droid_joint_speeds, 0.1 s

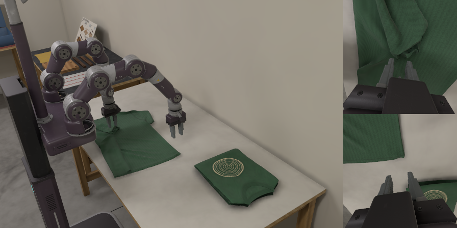R joints 9 45 25 73 0 36 -99, 522 -261 157, 1 0 -100, 100 0 1, 37. L joints -4 30 52 98 20 0 75, 335 172 75, 0 0 -100, 100 2 0, 29. Torso joints 823. Base. Camera -257 -1529 1137, 44 74 -50, 84 -54 -6

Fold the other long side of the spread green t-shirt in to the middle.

[-0.03, -0.01, 0.05, 0.05, 0.00, -0.10, 0.03, 0.60, 0.12, 1.06, -2.15, 1.10, -0.12, -0.01, -0.15, 0.69, 0.000, 0.000, 0.000, 0.00]
